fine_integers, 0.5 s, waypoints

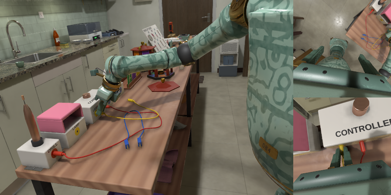R 549 -455 42, 46 -20 -87, -39 -92 1, 11. L 412 -5 437, 0 0 -100, 0 -100 0, 110. Base. Camera 444 367 406, -10 -92 -37, -99 14 -9
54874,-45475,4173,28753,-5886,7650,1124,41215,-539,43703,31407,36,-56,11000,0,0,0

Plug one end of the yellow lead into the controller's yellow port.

54802,-45489,4211,28726,-5890,7682,2624,41208,-537,43683,31413,33,-42,11000,2,0,1
